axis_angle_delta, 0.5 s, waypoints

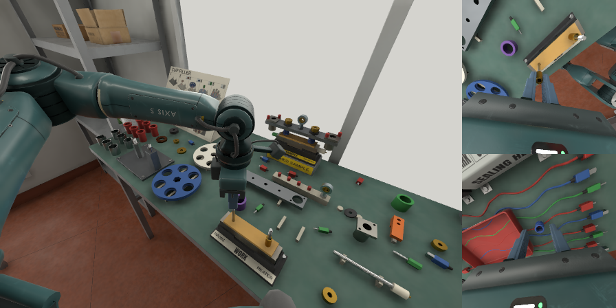R 141 -712 77, 1 0 -100, -60 -80 -1, 44. L 384 73 144, 0 1 -100, -99 -15 0, 13. Base. Camera 114 19 484, 78 17 -60, 22 -98 0

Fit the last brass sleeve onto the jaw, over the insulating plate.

right position: -0.5 0.6 -1.1
left position: 0.0 0.0 -1.6; rotation: -0.91 -0.39 -0.10 0.1; gripper: 0.0
base: 0.0 0.0 0.0
